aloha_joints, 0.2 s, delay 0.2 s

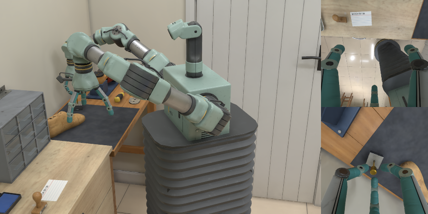R joints -37 117 0 59 -73 83 59, 392 -695 101, 0 0 -100, 36 93 0, 33, tips 0 -24 147, 21 12 146, -21 12 147. L joints 128 18 -97 87 -96 120 -62, 450 51 332, 0 0 -100, 0 -100 0, 142, tips 0 82 147, 71 -41 147, -71 -41 147. Torso joints 320. Base. Camera 657 1464 1001, -29 -86 -43, -94 33 -3
[2.228, 0.313, -1.686, 1.515, -1.670, 2.098, -1.078, 1.00, 0.000, 0.082, 0.147, 0.071, -0.041, 0.147, -0.071, -0.041, 0.147, -0.651, 2.039, 0.002, 1.034, -1.277, 1.450, 1.024, 0.23, 0.000, -0.024, 0.147, 0.021, 0.012, 0.146, -0.021, 0.012, 0.147, 0.320, 0.000, 0.000, 0.000]

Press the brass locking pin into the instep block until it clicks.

[2.228, 0.313, -1.686, 1.514, -1.670, 2.098, -1.079, 1.00, 0.000, 0.082, 0.147, 0.071, -0.041, 0.147, -0.071, -0.041, 0.147, -0.652, 2.040, 0.003, 1.033, -1.277, 1.451, 1.023, 0.14, 0.000, -0.016, 0.147, 0.017, 0.010, 0.146, -0.015, 0.008, 0.147, 0.320, 0.000, 0.000, 0.000]
